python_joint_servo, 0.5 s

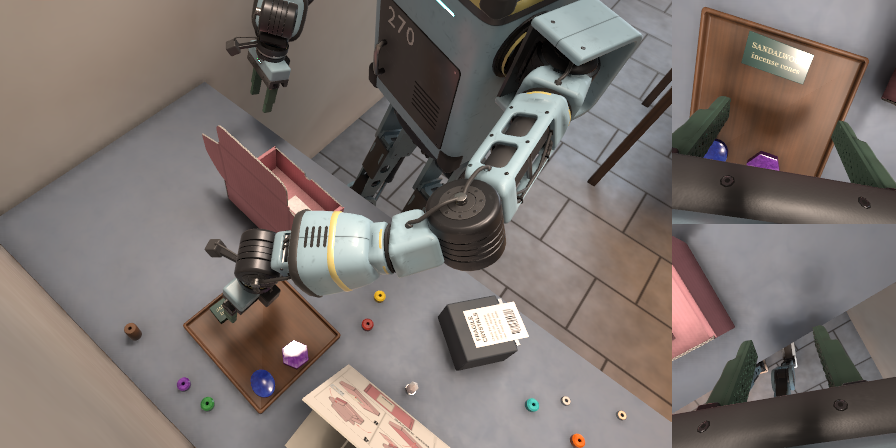R joints 30 37 -38 134 38 -111 56, 334 -203 142, 24 1 -97, 1 -100 -1, 55. L joints 96 31 -115 69 104 -58 -38, 559 228 105, 6 -14 -99, -95 -31 -1, 99. Torso joints 517. Base. Camera 659 577 976, -32 -41 -86, -86 50 8
right.servo_j([0.522, 0.648, -0.659, 2.339, 0.657, -1.944, 0.976])
right.gripper.move(0.055)
left.servo_j([1.670, 0.543, -2.011, 1.208, 1.807, -1.004, -0.661])
left.gripper.move(0.099)
torso.move(0.517)
base.move(0.000, 0.000, 0.000)

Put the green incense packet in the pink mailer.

right.servo_j([0.522, 0.649, -0.658, 2.339, 0.658, -1.943, 0.975])
left.servo_j([1.581, 0.423, -1.941, 0.967, 1.867, -1.048, -0.900])
